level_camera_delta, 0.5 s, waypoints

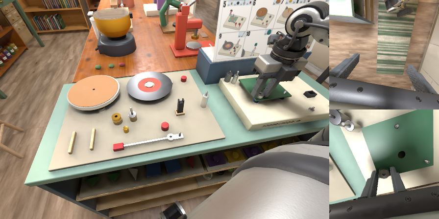R 307 319 360, 0 100 0, 99 0 12, 29. L -429 187 -52, 1 100 0, 3 0 -100, 110. Base. Head -32 48. Camera 396, 0 74 67, 100 0 0

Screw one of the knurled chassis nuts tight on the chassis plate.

R499499499500365500500 L501501500500501500500 B500500500 E501500
